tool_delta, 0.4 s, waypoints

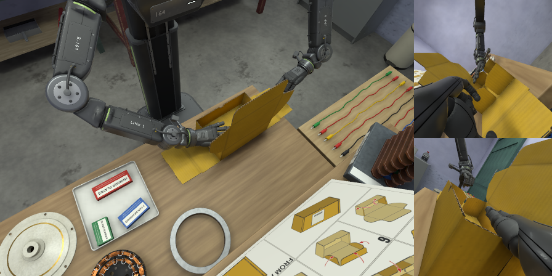R 79 760 416, 43 87 25, 89 -46 7, 24, tips 45 88 62, 23 120 82, 3 129 86, -15 121 82, -33 103 71. L 337 718 607, -28 89 -36, 74 44 50, 34, tips 13 -7 92, 13 -71 93, 5 -37 62, -8 -33 56, -18 -33 50. Base. Camera 778, 5 88 48, 100 -6 0

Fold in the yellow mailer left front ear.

R500493514499505502501t501500500i500500500m500500500r500500500l500499501 L507526515499507512501t501500500i500500500m500500499r500500499l501500500 B500500500
